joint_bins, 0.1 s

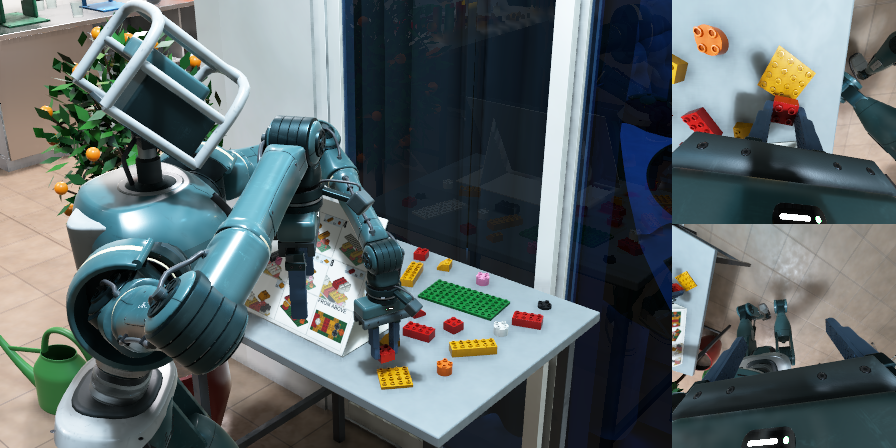R joints 130 55 -84 123 -48 107 -104, 279 -198 436, 0 0 -100, 1 -100 0, 110. L joints 93 53 -123 113 77 -61 2, 388 249 54, 1 1 -100, -87 -49 -1, 30. Torso joints 379. Base. Camera 390 -1222 988, -6 91 -41, 100 5 -3

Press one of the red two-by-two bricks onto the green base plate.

128 129 128 128 128 128 128 255 128 128 128 128 128 128 128 0 128 120 141 117
